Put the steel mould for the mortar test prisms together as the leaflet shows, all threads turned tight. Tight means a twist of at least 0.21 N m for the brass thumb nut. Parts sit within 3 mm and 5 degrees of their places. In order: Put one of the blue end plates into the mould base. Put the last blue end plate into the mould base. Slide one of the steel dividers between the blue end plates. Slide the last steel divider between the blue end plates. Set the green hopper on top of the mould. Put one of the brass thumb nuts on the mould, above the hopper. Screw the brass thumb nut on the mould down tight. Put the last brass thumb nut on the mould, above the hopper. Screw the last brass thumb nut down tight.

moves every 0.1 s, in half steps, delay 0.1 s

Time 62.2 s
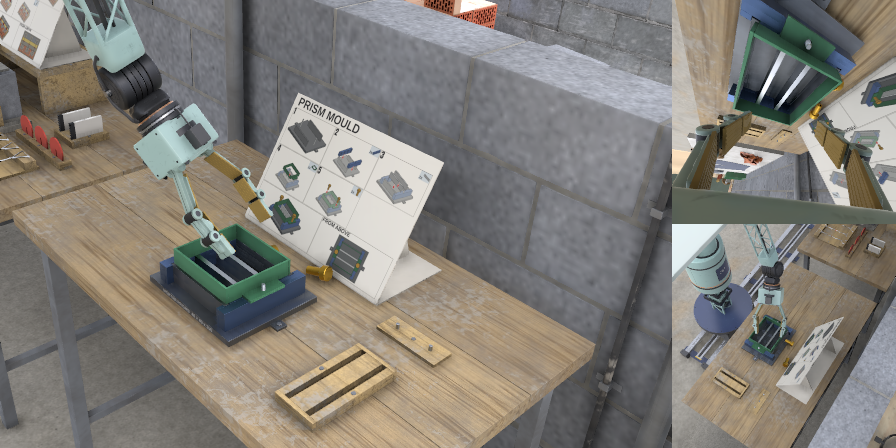C532 R466693558562576479539494592117e373521549

R538496519512456516465
R532498513509462513500
R528498512505464512500
R530500512503466511500
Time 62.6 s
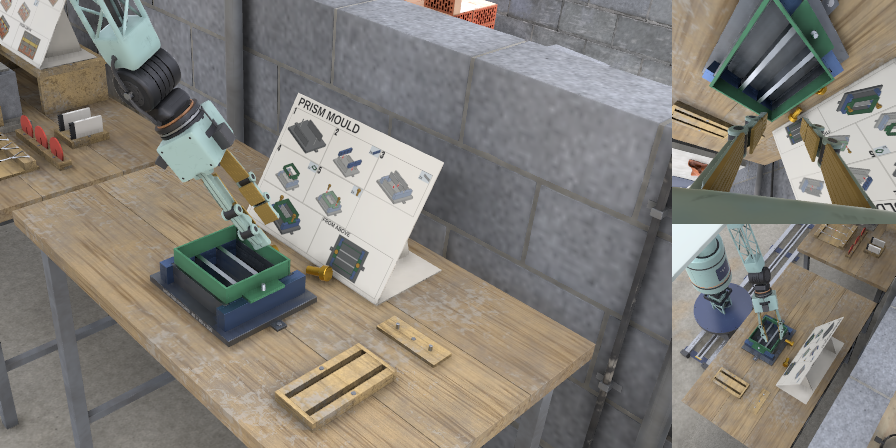C532 R473692561555583503510489599067e376518534

R538502514498458514500
R547504519493444519500
R549504519487444517500
R541502515486454513500
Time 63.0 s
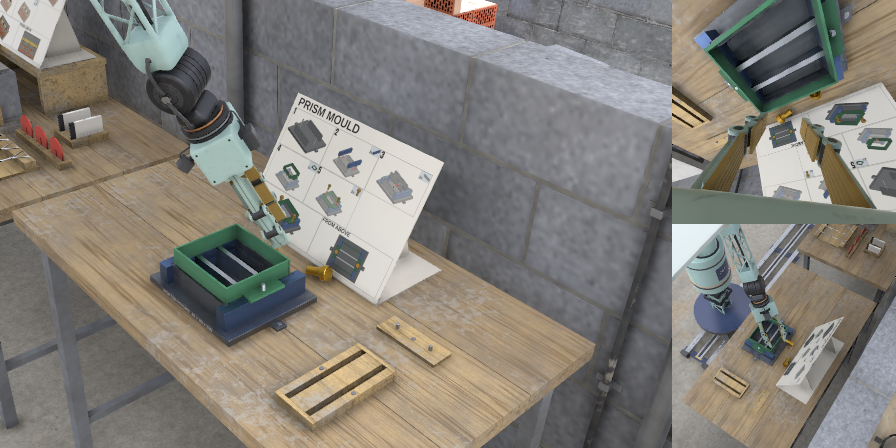C532 R480694564543589517480491598067e382520527

R529502514485464508500
R525508509486470507500
R525510509484470506500
R527512507477464508500
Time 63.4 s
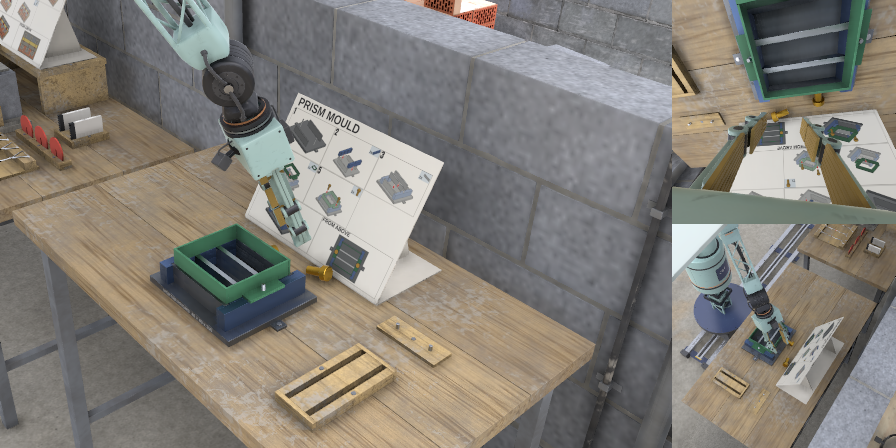C532 R487695566530594517453499588067e389525527

R529518506468456510500
R535526509462454509500
R537536510457458507500
R535548509461466506500
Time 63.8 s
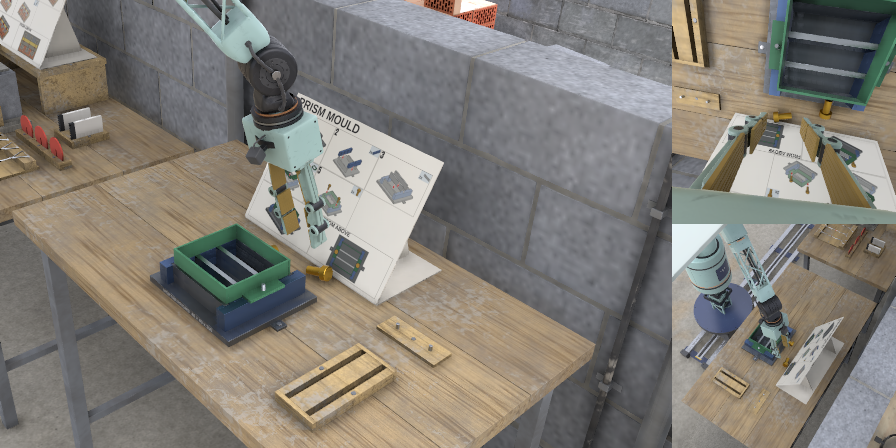C532 R493698568519598504428511569067e397534534

R525558509476482504500
R512548503
R503526503
R499508502
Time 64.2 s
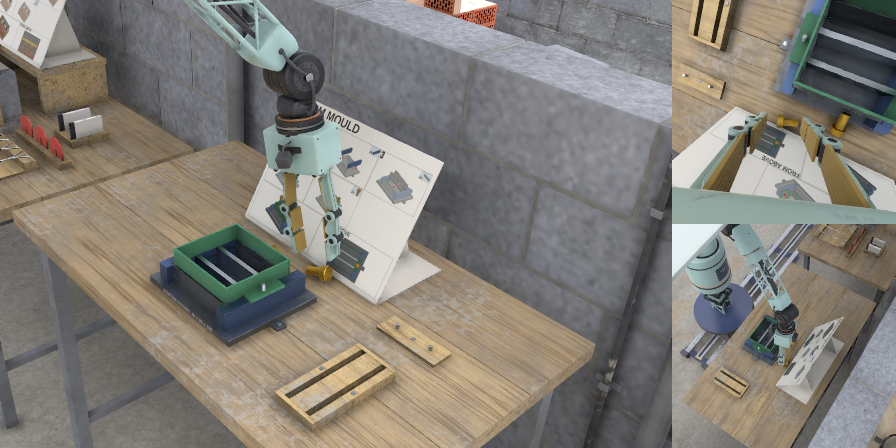C532 R499708569515598489418519553067e405546543

hold
hold
R500526500
R499550502500498500500
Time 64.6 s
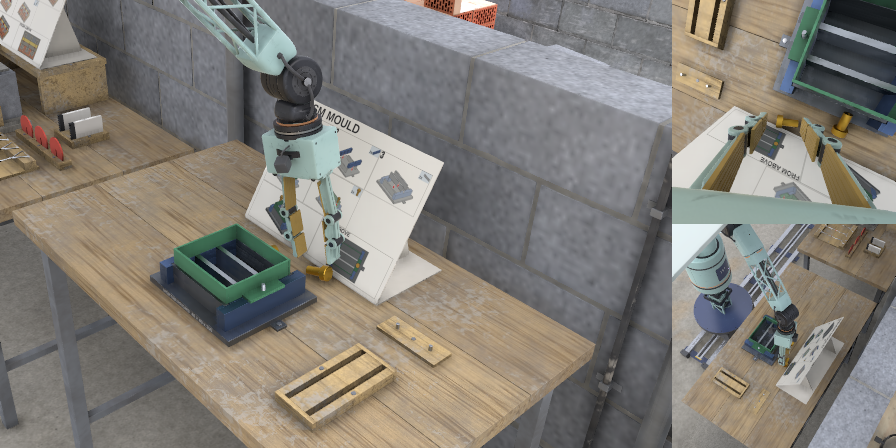C532 R498709569516598489418520554067e405546543

R499560502
R498544499
R500520500
R500508500
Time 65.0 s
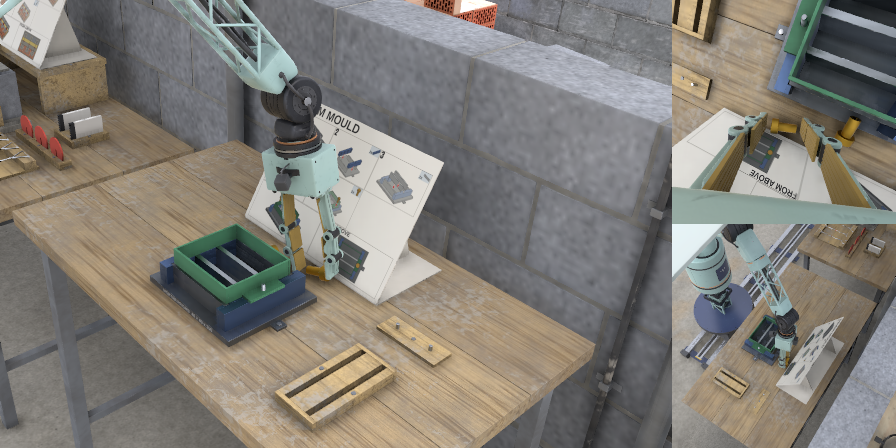C532 R498719570516598489417519553067e409552545

hold
R500500500500500500460
R500502500500500500460
R500500500500500500460
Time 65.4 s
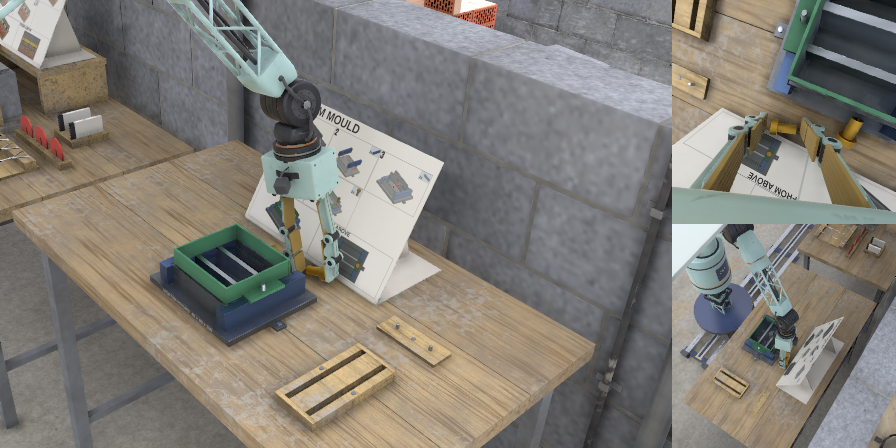C532 R498720570516598489417520553067e409552545

R500500500500500500460
R500500500500500500490
R500500500500500500490
R500500500500500500490
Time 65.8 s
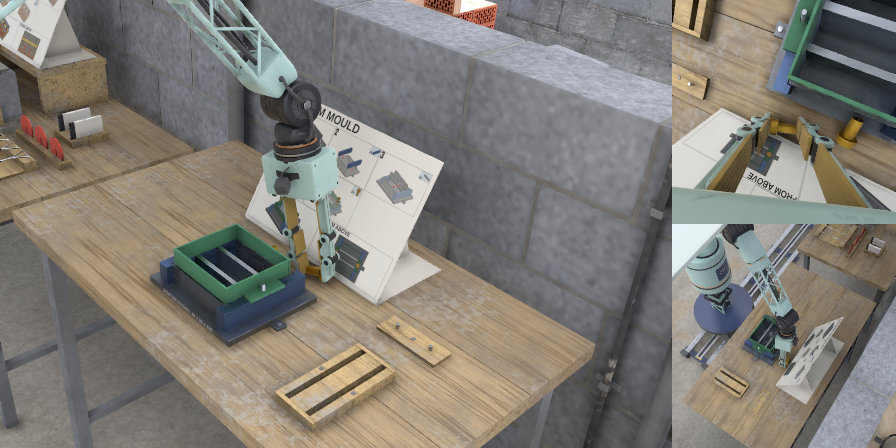C532 R498720570516598489417520553049e409553545

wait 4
R501478498502506501500
R502458494502516499500
R505450481504538499500
R511460466504558501500
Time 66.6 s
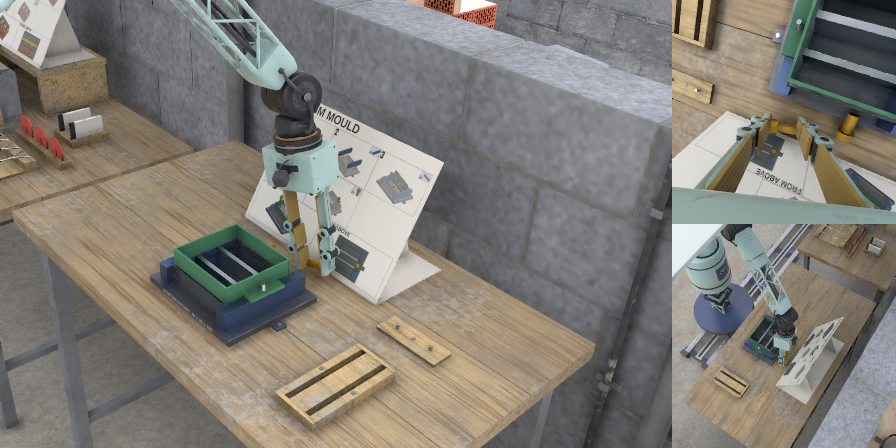C532 R498715569516598489422519560049e408550544

R515474450503568503500
R518484443503572503500
R521494439502572501500
R521498439500572500500
